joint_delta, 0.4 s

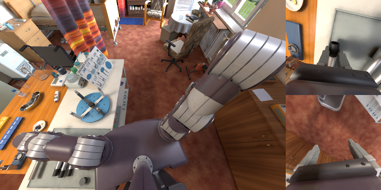R joints 58 1 10 127 -1 42 0, 203 -417 396, -1 0 -100, 85 53 -1, 94. L joints 67 86 21 22 -3 39 100, 279 726 57, 6 20 -98, -24 -95 -21, 28. Torso joints 868. Base. Camera 5 -16 927, 48 -14 -87, -27 -96 0

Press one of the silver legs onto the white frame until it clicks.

L499438534531496500503472 B500500500
